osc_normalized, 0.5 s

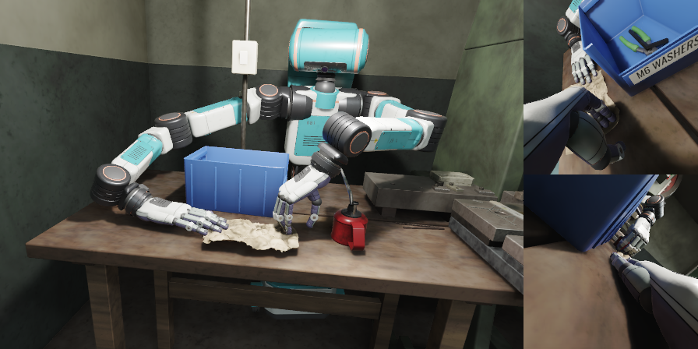R 566 -398 668, 9 41 -91, 18 89 42, 25, tips 55 104 75, 26 139 93, 4 148 98, -18 140 94, -39 120 81. L 593 -159 738, -1 15 -99, 5 99 15, 33, tips 15 -23 122, 21 -71 123, 4 -71 122, -13 -72 120, -28 -74 108. Camera 1205 -301 1036, -95 9 -29, 7 100 5

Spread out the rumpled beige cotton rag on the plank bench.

[0.159, 0.332, 0.194, -0.038, 0.033, -0.010, 0.53, 0.001, 0.000, -0.007, 0.000, 0.042, -0.042, 0.003, 0.052, -0.050, -0.002, 0.020, -0.026, 0.000, 0.000, 0.000, 0.000, 0.000, 0.000, 0.000, 0.000, 0.000, 0.22, 0.000, 0.000, 0.000, -0.003, -0.007, 0.000, 0.001, -0.009, 0.008, 0.000, 0.000, 0.000, 0.000, 0.000, 0.000]
